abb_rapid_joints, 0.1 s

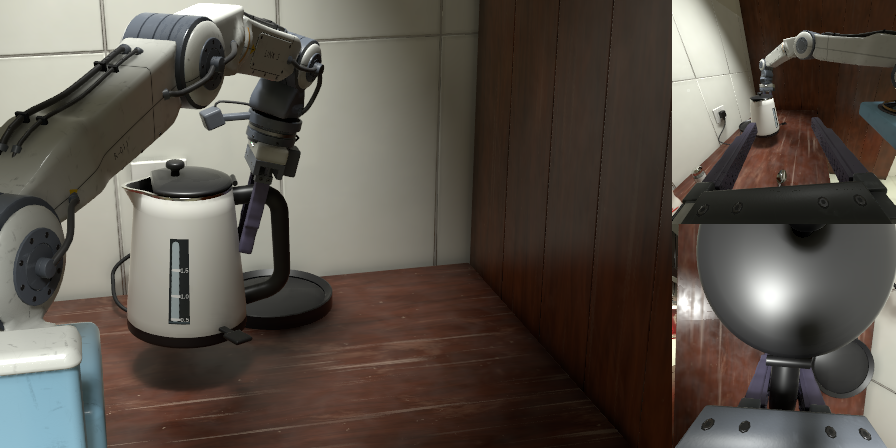R joints 34 67 41 13 82 54, 777 -461 177, -1 27 -96, 100 -1 -2, 24. L joints 15 32 144 86 86 5, 577 14 327, 19 -98 -7, -98 -19 2, 80. Torso joints 803. Camera -587 -282 705, 92 -20 -35, -22 -98 -1
T_ROB_R: MoveAbsJ [34.3,67.2,40.8,12.6,81.7,53.6], vmax, fine, tool0;
T_ROB_R: g_MoveTo 23.7;
T_ROB_L: MoveAbsJ [15.1,32.2,144.3,85.8,86.2,4.5], vmax, fine, tool0;
T_ROB_L: g_MoveTo 80.0;
Set_torso [803.5];

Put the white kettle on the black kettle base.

T_ROB_R: MoveAbsJ [36.5,66.4,41.8,15.0,78.6,68.5], vmax, fine, tool0;
T_ROB_R: g_MoveTo 0.0;
T_ROB_L: MoveAbsJ [15.2,32.2,144.4,85.8,86.3,4.4], vmax, fine, tool0;
